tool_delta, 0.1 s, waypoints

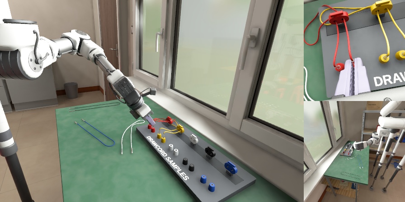R 10 380 696, 50 82 28, 48 0 -88, 3. Base. Camera 452, 1 37 93, 100 -3 0

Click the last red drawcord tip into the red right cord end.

R497500505500499500497 B500500500
